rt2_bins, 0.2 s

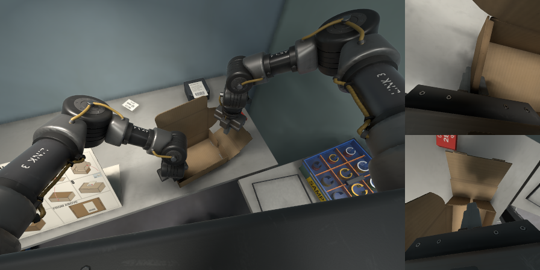R 515 -172 139, 3 1 -100, -72 -69 -3, 0. L 419 75 21, 31 12 -94, 36 -93 0, 9. Base. Head -9 57. Camera 117 -10 757, 53 -8 -84, -15 -99 0

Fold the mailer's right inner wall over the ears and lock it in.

0 135 106 136 127 123 180 255 129 128 129 128 128 128 236 128 128 128 128 128
